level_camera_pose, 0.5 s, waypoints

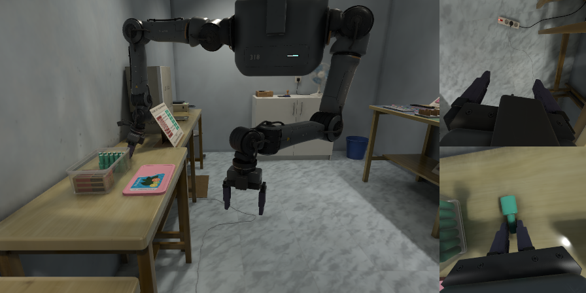R -452 388 1152, -41 91 -3, -6 0 100, 20. L 68 394 665, 0 100 0, -95 0 31, 94. Base. Camera 408, 0 29 96, 100 1 0
R387597538459591497494500600020 L517599416500600500405500531094 B500500500

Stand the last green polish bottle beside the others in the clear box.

R387597538459591497494500600013
